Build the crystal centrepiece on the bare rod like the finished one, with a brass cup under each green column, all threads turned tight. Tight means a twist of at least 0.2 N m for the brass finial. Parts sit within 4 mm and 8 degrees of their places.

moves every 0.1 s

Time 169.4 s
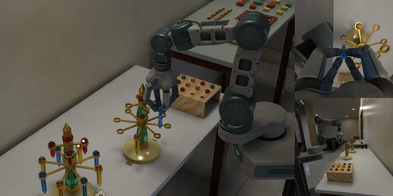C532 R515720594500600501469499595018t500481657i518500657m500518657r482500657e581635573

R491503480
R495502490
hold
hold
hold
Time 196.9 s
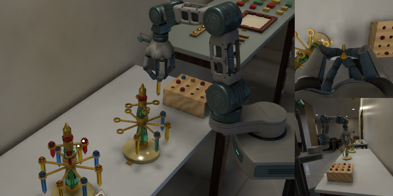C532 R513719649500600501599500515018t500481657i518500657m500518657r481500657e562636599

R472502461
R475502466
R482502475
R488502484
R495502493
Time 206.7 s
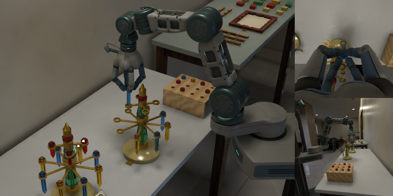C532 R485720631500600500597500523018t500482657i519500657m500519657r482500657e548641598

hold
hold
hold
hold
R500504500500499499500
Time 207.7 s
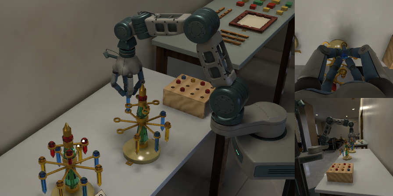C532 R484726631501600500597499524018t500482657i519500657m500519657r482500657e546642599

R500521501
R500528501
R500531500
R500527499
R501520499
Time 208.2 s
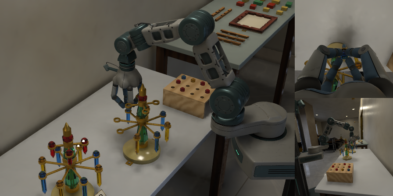C532 R484739631501600500597499524018t500482657i519500657m500519657r482500657e542645600

R501513500t500504498i494500497m500493497r506500497
R500506500t500501499i498500499m500498499r502500499
Rt500499500i501500500m500501500r499500500
R500499500t500497500i503500500m500503500r497500500
Rt500496500i504500500m500504500r495500500
Rr496500500
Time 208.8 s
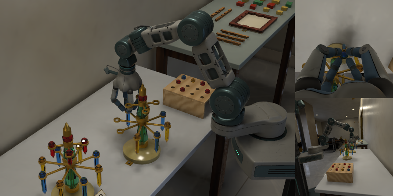C532 R485743631501600500597499524023t500479657i521500657m500522657r479500657e541645601

Rt500496500
R500498500i502500500
R500490500m500501500r499500500
R499482502e504499495
R495480510t500499501r499500501
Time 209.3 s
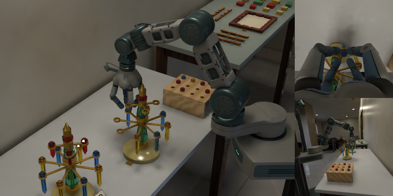C532 R484739631501600500597499524030t500476657i524500657m500524657r476500657e542645600

R490483520
R485486535
R484488546
R487490551
R491493553
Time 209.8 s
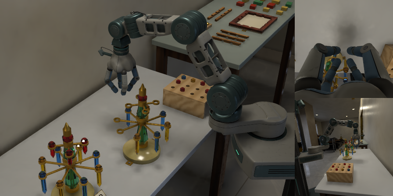C532 R477731650501600500597499524031t500475658i524500657m500525657r475500658e536650612

R498496554
R505498554500501501500
R515501551
R524503548
R532506542
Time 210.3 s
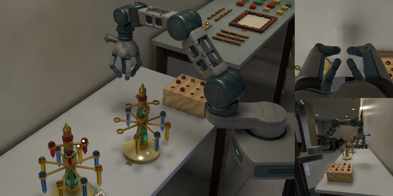C532 R482730678501600500597499523031t500475658i524500657m500525657r475500658e535655631

R538508537
R543510531501501500500
R547511526
R549512521
R550511519
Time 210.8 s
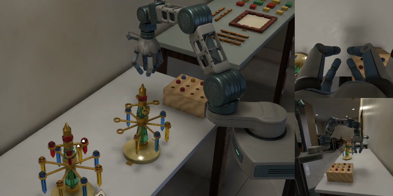C532 R503735693500600500598500522031t500475658i524500657m500525657r475500658e545652637

R550512517500501500500
R550512516
R551512516
R551512516
R551512517
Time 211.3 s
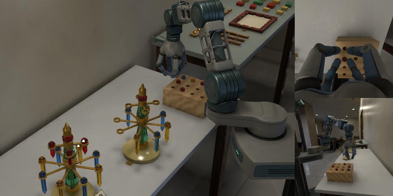C532 R532743704500600500598500521031t500475658i524500657m500525657r475500658e556649642

R549511519
R545510522
R539509522
R527506519
R517503514
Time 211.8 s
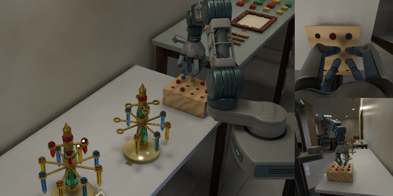C532 R553748714500600500598500521031t500475658i524500657m500525657r475500658e565650651

R507501507
R502500502
R500500500
hold
R500501500
R499506500
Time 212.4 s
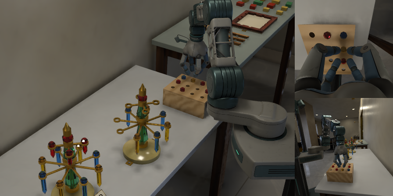C532 R556748717500600500598500521031t500475658i524500657m500525657r475500658e566651653

R499512500
R500516499e498509503
R500518499t500506500i496500501m500496501r506500500
R500516499
R500513500t500506499i496500500m500495500
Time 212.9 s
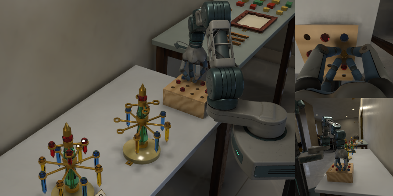C532 R556756716500600500598500521024t500479658i522500658m500522658r479500658e565654655

R500507500t500506500i494500500m500494500r506500500
R500504500t500505500i494500500m500494500r501500500
Rt500501500i499500500m500499500r501500500
R500504500t500503498i495500497m500494497r506500497
Rt500506496i491500494m500490494r512500494
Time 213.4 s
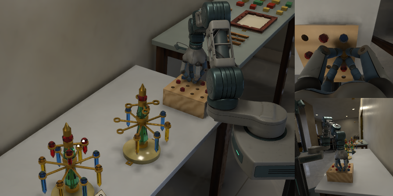C532 R556757716500600500598500521018t500482658i519500658m500519658r481500658e565655655

Ri491500495r511500495
hold
Rr509500496
R500501500
R500491500
R500477500
R500461500
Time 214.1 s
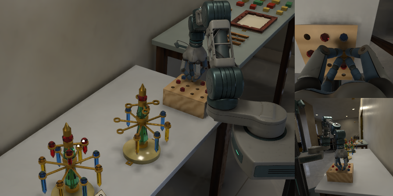C532 R556753716500600500598500521017t500482657i519500657m500519657r482500657e565653654

R500453499
R499452499
R497456497500498500500
R490462489500494500500
R482467479499490500500
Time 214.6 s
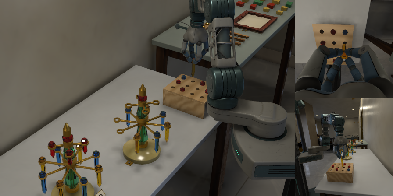C532 R555729714500600501597500525017t500482657i519500657m500519657r482500657e566646645

R474472470499487500500
R471476466500486500500
R468480463500485500500
R468483461499484500500
R467486461499483500500
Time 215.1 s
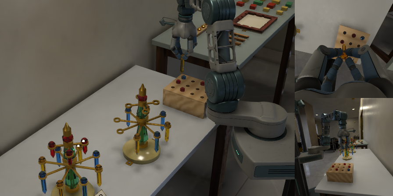C532 R541718698500600501588500547017t500482657i519500657m500519657r482500657e562640628

R467487461500483500500
R467489460500482500500
R467490460500482500500
R467492461499482500500
R467493461499482500500
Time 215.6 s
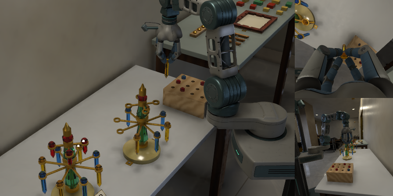C532 R521711674500600501566500576017t500482657i519500657m500519657r482500657e560638613

R467495460500482500500
R468496460500482500500
R468498460500482500500
R467499460500482500500
R466501459499482500500
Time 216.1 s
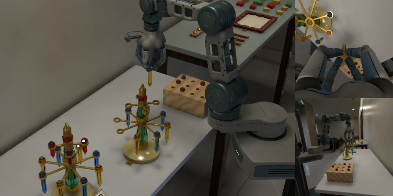C532 R504710652500600501536499593017t500482657i519500657m500519657r482500657e557637604

R467502459499482500500
R468505460500483500500
R467507460500484500500
R467509459500484501500
R468512461500485501500
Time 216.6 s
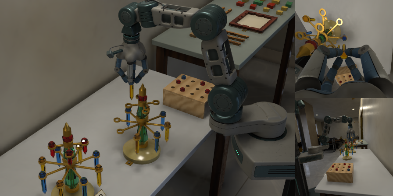C532 R486713630500600501506499600017t500482657i519500657m500519657r482500657e550639598

R471514464500487500500
R475516469499489500500
R482514477499492501500
R489510486500495501500
R495505494
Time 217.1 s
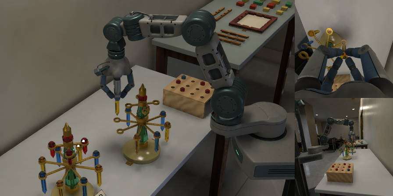C532 R475720615500600501487499599017t500482657i519500657m500519657r482500657e543643594

hold
hold
hold
R500504500499500500500
R501509500499500499500
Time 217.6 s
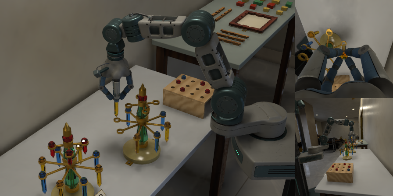C532 R474721615500600500487500599017t500482657i519500657m500519657r482500657e542643594

R501511501
R500510501
R500512500
R500515500
R500523500m499491496
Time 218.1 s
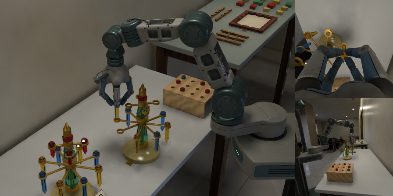C532 R475727615501600500487500599017t500482657i519500657m500519657r482500657e541644595

R500529500
R500530500e492507498
R500525500
R501518499
R501512500t500504498i494500497m499493497r507500497
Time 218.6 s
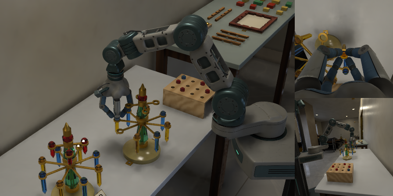C532 R475741615501600500487500599017t500482657i519500657m500519657r482500657e537647595

Rt500501499i498500499m500498499r502500499
Rt500499500i501500500m500501500r499500500
Rt500497500i503500500m500503500r497500500
Rt500495500i505500500m500505500r495500500
Rt500494500i506500500m500505500r494500500
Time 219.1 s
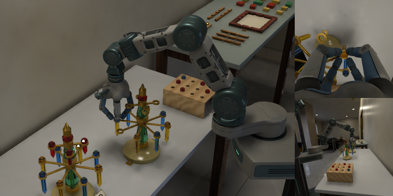C532 R475743615501600500487500599024t500479657i522500657m500522657r479500657e537647595

Rt500496500i503500500m500503500r496500500
R500498500
R500489500
R499480502
R497474508
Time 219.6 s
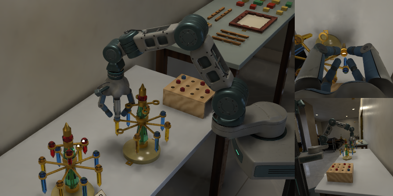C532 R475738615500600500487500599031t500475657i525500657m500525657r475500658e538646594

R494472516
R491476530
R490483543500499500500
R493491551
R498496553500499500500
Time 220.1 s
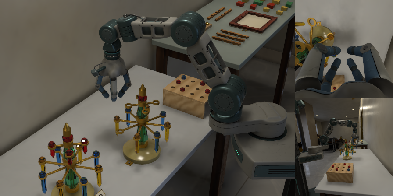C532 R470727633501600500486500599031t500475657i525500657m500525657r475500658e535648605

R504500552500499500500
R510504552500499500500
R517507550500499500500
R522508548500499501500
R527509545
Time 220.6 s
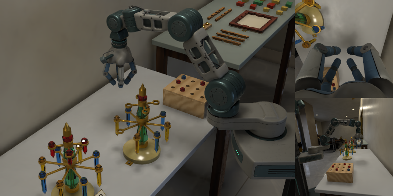C532 R477730660500600500484500599031t500475657i525500657m500525657r475500658e535650621

R530510543501499501500
R534511540
R537511536500499500500
R539511534
R540512533500499500500
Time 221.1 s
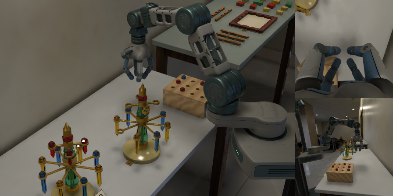C532 R495736681499600500483500598031t500475657i525500657m500525657r475500658e542649631

R541511531
R542511530500499499500
R543511530
R543511530501499500500e515502515
R543510530501499500500
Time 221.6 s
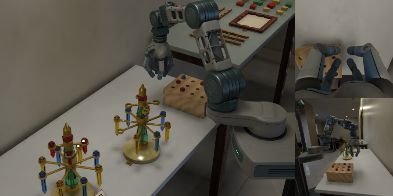C532 R518742698500600500481500598031t500475657i525500657m500525657r475500658e551649640

R542509530
R542510531500499500500
R541510532
R537508532
R531507531
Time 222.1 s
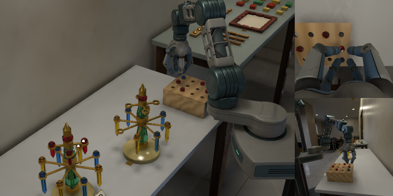C532 R539747715499600500479500598031t500475657i525500657m500525657r475500658e559651653

R522505524
R513503516
R505501508
hold
hold
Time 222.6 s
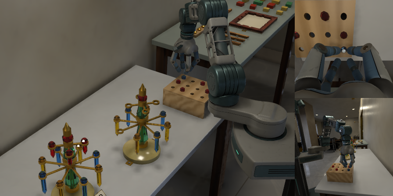C532 R546749723499600500479500598031t500475657i525500657m500525657r475500658e562654659

hold
hold
R500506500
R500512500
R500517500
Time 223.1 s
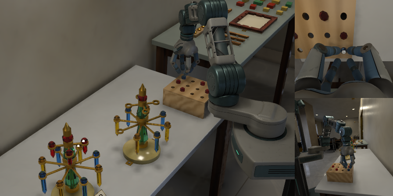C532 R546751723499600500479500598031t500475657i525500657m500525657r475500658e562655660

R500518499500500499500t500504500i495500500m500495500r505500500
R500516499
R500512499t500504500m500495500r505500500
R500507500t500504500i495500500m500495500r505500500
Rt500504500i496500500m500495500r505500500
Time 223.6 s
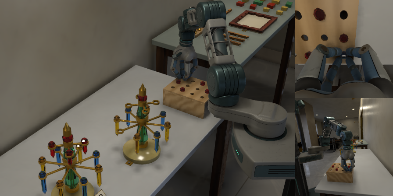C532 R546757723500600501479499598021t500480657i520500657m500520658r480500658e561657662

Rt500504500i495500500m500499500r501500500
Rt500502499i496500498m500496498r504500498
Rt500504497i492500495m500491495r509500495
Rt500505497i492500495m500490495r510500495
hold
hold
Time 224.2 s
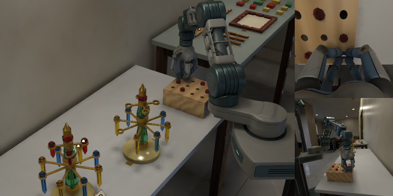C532 R546757723500600501479499598018t500481657i519500657m500518657r482500657e561657662

R500490499
R500476499
R500460500
R500451500
R499452500499499500500
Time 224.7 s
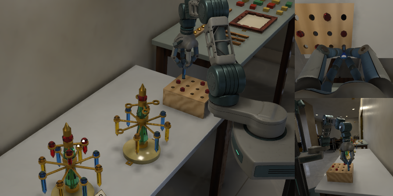C532 R546743723500600501479499598018t500481657i519500657m500518657r482500657e563652657

R495458499499498500500
R483465495500495500500
R469471491500491500500
R458477485500488500500
R454481482499487500500
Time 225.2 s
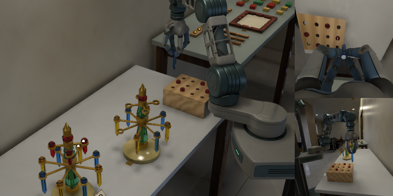C532 R532723718500600500465500594018t500481657i519500657m500518657r482500657e559648652

R453483478499486500500
R453485475500485500500
R454487472500484500500
R456488470500483500500
R458490468500483501500
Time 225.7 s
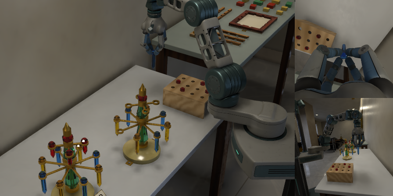C532 R507716703500600500439500579018t500481657i519500657m500518657r482500657e550648645

R459491465500483501500
R462491461500483500500
R464492460500483500500
R466494457500482500500e486500477
R469495455500482500500e487499476
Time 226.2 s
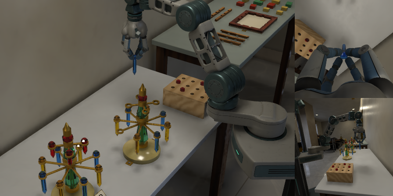C532 R489712684500600500419500558018t500481657i519500657m500518657r482500657e542648635

R472496453499482500500e492498475
R476496452499482501500
R480497450500483501500
R482498448500483500500
R486499447500483500500
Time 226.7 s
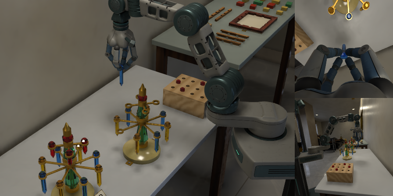C532 R476711654500600500403500526018t500481657i519500657m500518657r482500657e539646620

R489500447500483500500
R493501446500484500500
R495503445500484500500
R499504446500485500500
R502504446499485500500
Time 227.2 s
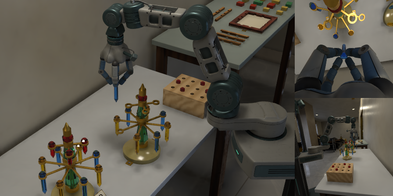C532 R473712628499600501400499499018t500481657i519500657m500518657r482500657e542642604

R505506446499486500500
R507509447500487500500
R509511451500490500500
R509512457500493500500
R507513471500496500500
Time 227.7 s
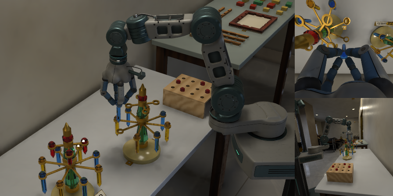C532 R478718599499600500403499477018t500481657i519500657m500518657r482500657e548639592

R505512484
R502507493
hold
hold
hold
R500504501
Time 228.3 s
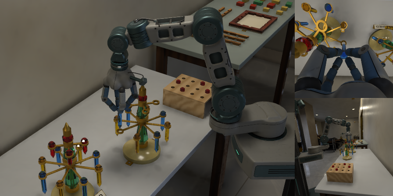C532 R479720597499600500403499476018t500481657i519500657m500518657r482500657e549638590

R500509501501500500500
R500511500
R500511499
R501512500
R500515500
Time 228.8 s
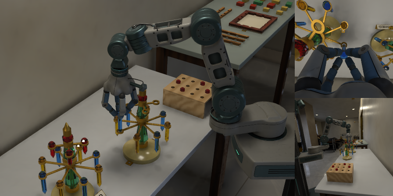C532 R479726597499600501403499476018t500481657i519500657m500518657r482500657e548639589

R500523500
R500530500
R500529500
R500524500
R501518499
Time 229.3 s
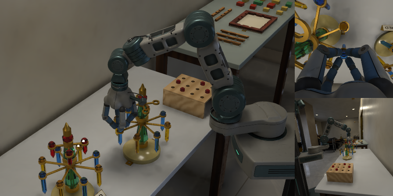C532 R479741597499600501403500477018t500481657i519500657m500518657r482500657e543641590

R500512500t500504498i494500498m500494497r506500497
R500505500t500501499i498500499m500498499r502500499
Rt500499500i501500500m500501500r499500500
Rt500497500i503500500m500503500r497500500
Rt500496500i504500500m500504500r496500500
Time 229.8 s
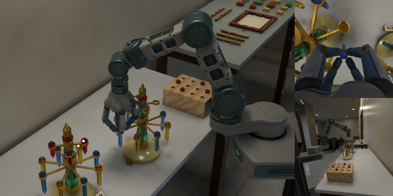C532 R479743596499600501403499476021t500480657i520500657m500520657r480500657e542642590

hold
Rt500497500i503500500m500503500r497500500
R500498500m500502500r498500500
R500489500m500502500r498500500
R500478500i501500500
